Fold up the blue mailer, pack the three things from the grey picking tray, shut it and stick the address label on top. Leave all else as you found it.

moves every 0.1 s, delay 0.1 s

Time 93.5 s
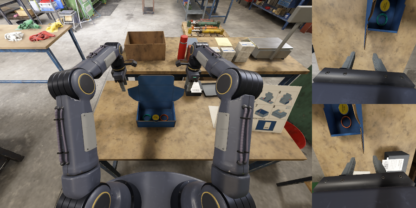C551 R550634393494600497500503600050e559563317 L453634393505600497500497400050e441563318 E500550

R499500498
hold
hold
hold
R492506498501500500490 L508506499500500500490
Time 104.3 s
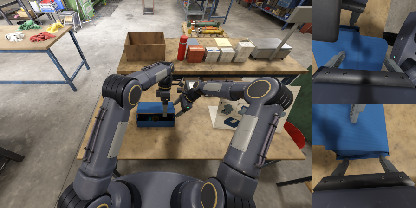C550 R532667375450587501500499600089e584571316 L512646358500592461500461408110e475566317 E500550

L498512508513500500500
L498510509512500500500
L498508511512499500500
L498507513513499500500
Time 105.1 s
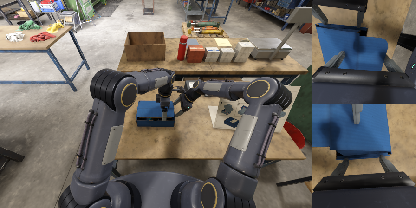C550 R532667376450587501502499600089e584571316 L512651360500600496499496400110e475555306 E500550

L499508513520499500490
L499508514519499500500
L499509515517499500490
L499513515512499500490
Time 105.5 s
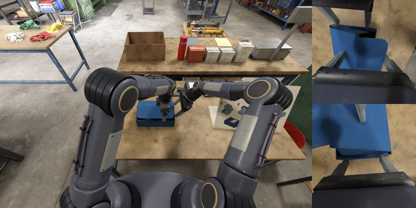C550 R532667376450587501502499600089e584571316 L512654365500598521500521402103e478551299 E500550

L499517517508499500490
L499521519501499500500
L498523520494499500500e503522525
L498520514491499499500e499520524
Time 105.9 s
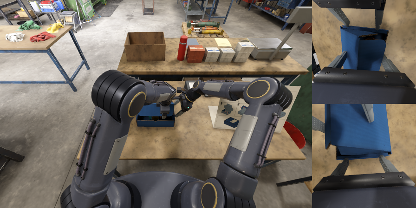C550 R532667376450587501501499600089e584571317 L512658372499595530499530405095e482554301 E500550

R498518496 L498515507
hold
hold
hold
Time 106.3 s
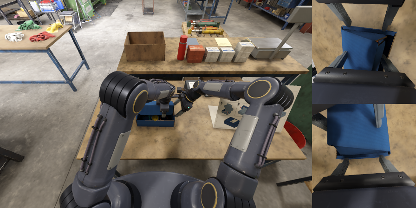C550 R532667375450587502501499600089e584571316 L512661373500597525500525403094e481557304 E500550

L498504498497500500496
L498505497497501500500
L497505496
L497505495496501500500
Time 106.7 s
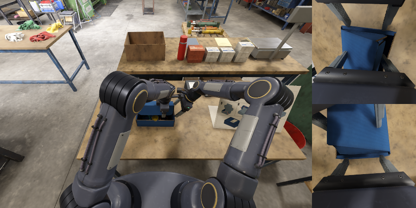C550 R533667375450587502500498600089e584570316 L512661373500597525499525403093e481556304 E500550

L497506493492501500496
L498507492488501500507
L498508490485500500500
L498508490484500500520
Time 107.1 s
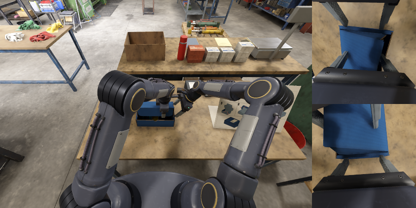C550 R533667375450587502501498600089e584570316 L512661371500599517498517401090e479558307 E500550

L498509489487500500500
L497512488490500500500
L497512490494500500500
L497511491495500500500
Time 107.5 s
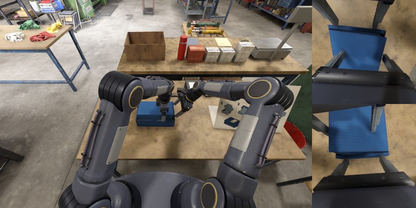C550 R533667375450587502501498600089e584570315 L512664367500600504498504400110e478561311 E500550

L498509493
L498508497
L498508498
L498508498
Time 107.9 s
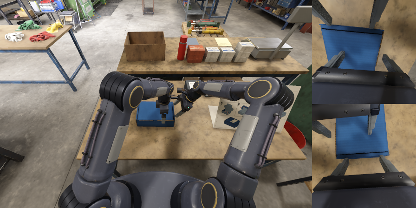C550 R533667375450587502501498600089e584570316 L512667366500600502498502400110e478561311 E500550

hold
hold
R498500496 L493489500
R500484496498501497494 L485473504497500500493
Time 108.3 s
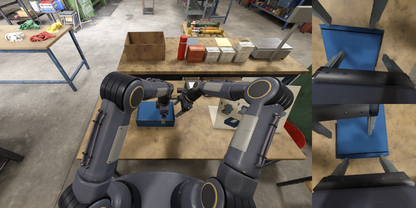C550 R533667375451587502501498600089e584570315 L512667366500600503498503400110e477561311 E500550

R503470494501504497500 L472465513499500500500
R507462492504507497482 L461468519500500500486
R512466488506511498500 L454474523501500500500
R514471486507513498484 L453478525501500500488
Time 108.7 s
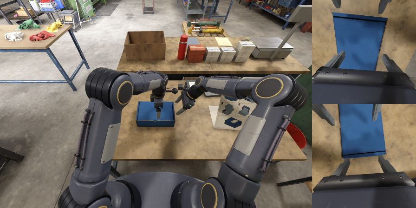C551 R535656372454588507507496600071e584559304 L500654371500600501498501400096e467556309 E500550

R516473484508515498500 L452478527502500500500
R515475485508514498500 L456480524
R510484490505509499500 L471487515
L489495505
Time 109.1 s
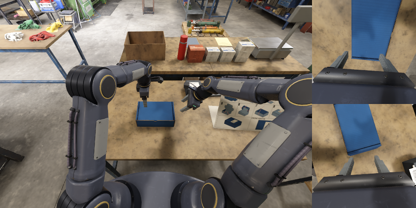C551 R541645366459588526527484595060e585548289 L482645382500600503499503400090e458556311 E500550

R500500500500501500500 Le505500500
hold
hold
hold
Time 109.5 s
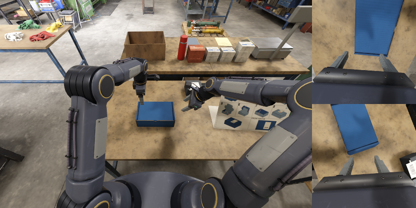C551 R542645366460587527528484595060e584548289 L481645382500600503498503400090e459556311 E500550

hold
hold
L499500499
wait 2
L499499499
R500502503502500500500
R500504509504501500500
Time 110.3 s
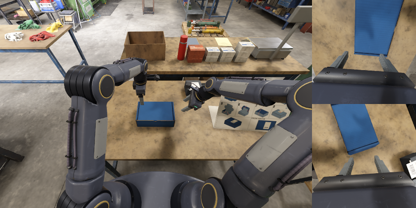C551 R542645367460587528528483594060e584549289 L480645382500600503498503400090e459556311 E500550

R500507516507502499500e496504510
R501510524510503499500e494505514
R503512529513503498500e495508517
R507514534515504496500e496510519
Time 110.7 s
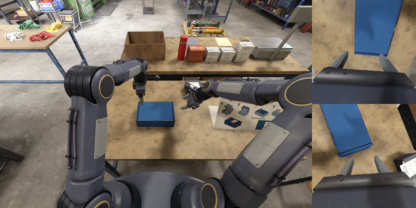C551 R542649376462584540531471591060e583551294 L480645382500600503498503400090e459556311 E500550

R510516537517505494500e494512521
R514516537519507492500
R518516537520508489500
R521514534520508488500
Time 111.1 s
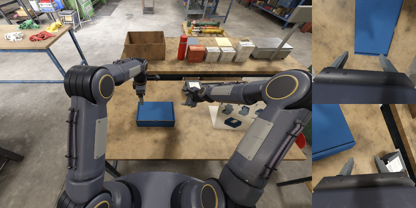C551 R548656391475574562533446577060e580556303 L480645382500600503498503400090e459556311 E500550

R525512532520508485500e490517525
R528510528519508483500e490518524
R530508521517508482500e488518522
R528505516516508481500e486517520
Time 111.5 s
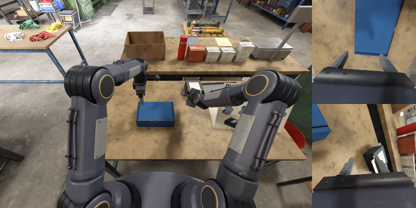C551 R559661403498559581526422557060e576563312 L480645382500600503498503400090e459556311 E500550

R526502512515508481500e486517519
R523499508513507482500e487515516
R520497504510506484500e489513513
R516497501508505487500
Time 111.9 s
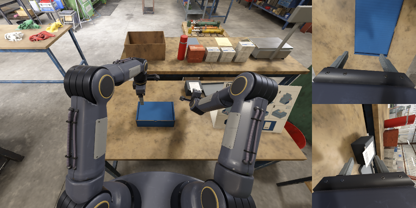C551 R569661407519541589508409540060e571568319 L480645382500600503498503400090e459556311 E500550

R511497500506503490500
R506498500504502494500
R503498499502501497500
R501498499
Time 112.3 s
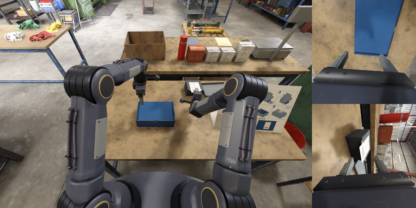C551 R573660407526533591500406534060e569571321 L480645382500600503498503400090e459556311 E500550

hold
hold
R500500501500500500492
R503502508500501500500
R507505515500501500490
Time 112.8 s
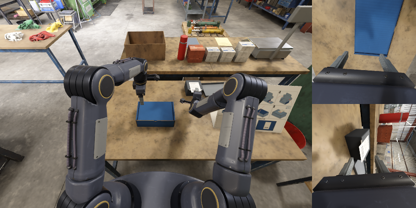C551 R573661409526533591500406534060e569571321 L480645382500600503498503400090e459556311 E500550

R508507519
R507507518
R506506517
R505505516
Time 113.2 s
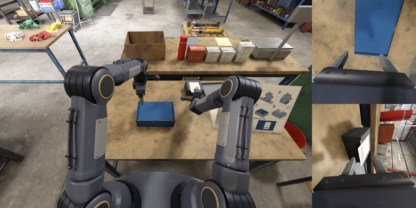C551 R576663416527533590501406535050e569577324 L480645382500600503498503400090e459556311 E500550

R503503510
hold
hold
R499499498501500499460
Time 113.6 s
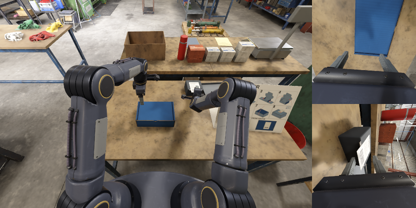C551 R577665420527533590501406535050e569578325 L480645382500600503498503400090e459556311 E500550

R499499499501500499460
R499499499500500500460
hold
R500499499500500500464
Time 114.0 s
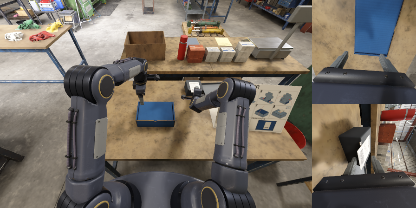C551 R577665419527533591500406534029e569579326 L480645382500600503498503400090e459556311 E500550

hold
hold
hold
hold
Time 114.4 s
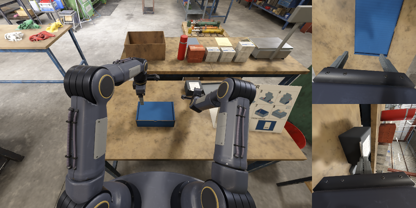C551 R577665420527533591500406534000e569579326 L480645382500600503498503400090e459556311 E500550

hold
R499492498 L499500499501500500460
R498484495e502489494 L499500499501500500460
R497471489e502477487 L500499498500500500460
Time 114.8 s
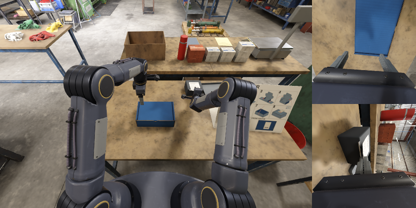C551 R577662419527533591500406534000e569576324 L480646382500600504498504400090e459555310 E500550

R495461485e499469481
R487460480e494467478 L500499499500500500460
R477467475e489470479 L499499499500500500460
R463479469e483477485 L499499499500500500460
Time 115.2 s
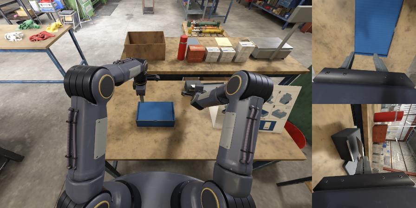C551 R570646410527533591500406534000e567563316 L480645382500600503498503400045e459556311 E500550

R452491465500501500500e477484491 L499499499500500500460
R444498462e472490496 L499500500500500500462
R442500461
R441501460
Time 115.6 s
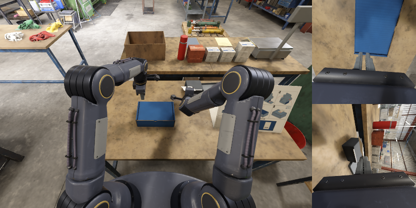C551 R551645397527533590500406534000e557557312 L480645382500600503498503400000e459556311 E500550

R439502458
R441502459
R440502459e460503499
R441503460e460506498
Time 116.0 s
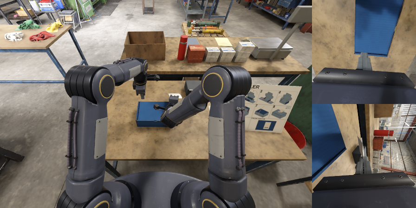C551 R526646380527533590500406534000e541557311 L480645382500600503498503400000e459556311 E500550

R446505463e460509498
R455512469
R468519477 L504500499
R481526486 L521507501
